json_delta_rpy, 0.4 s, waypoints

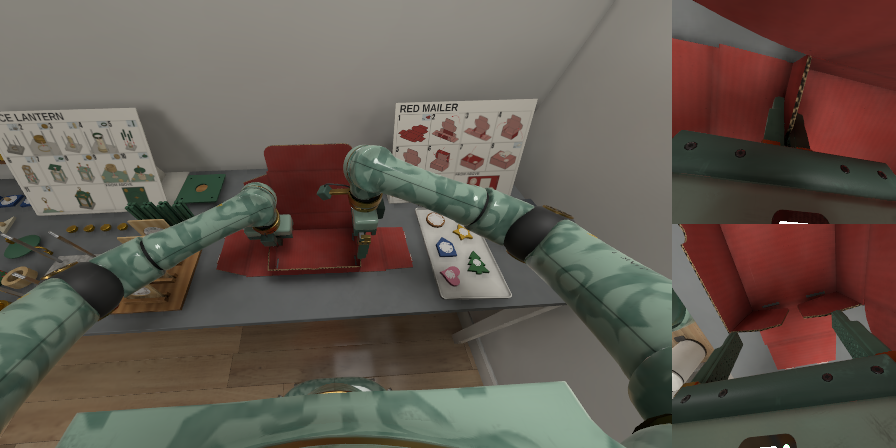R 472 -79 102, 0 0 -100, 100 -1 0, 108. L 515 147 17, 19 0 -98, 0 -100 0, 3. Base. Head -3 53. Camera 156 -4 571, 60 -3 -80, -5 -100 0

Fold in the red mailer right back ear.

{"right": {"position": {"x": 14.7, "y": 2.8, "z": -21.1}, "rotation": {"roll": -0.1, "pitch": 0.0, "yaw": -0.7}, "grip": 0.68}, "left": {"position": {"x": 0.3, "y": 0.7, "z": -7.3}, "rotation": {"roll": 0.4, "pitch": 0.2, "yaw": 0.2}, "grip": 0.04}, "base": {"forward": 0.0, "left": 0.1, "turn_left": 0.0}}
